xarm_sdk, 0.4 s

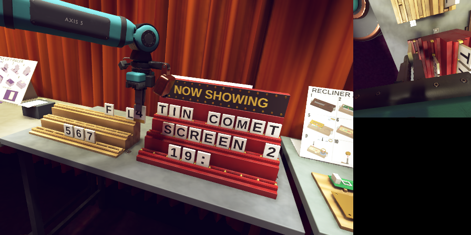R 387 -378 201, 0 1 -100, 98 -21 0, 7. Camera -261 -570 400, 94 9 -32, 12 -99 9
arm.set_servo_cartesian([386.7, -377.9, 200.5, 179.8, -0.5, 78.1])
arm.set_gripper_position(54)

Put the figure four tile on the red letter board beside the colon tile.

arm.set_servo_cartesian([365.9, -493.9, 203.4, 179.9, 0.0, 78.1])
arm.set_gripper_position(0)
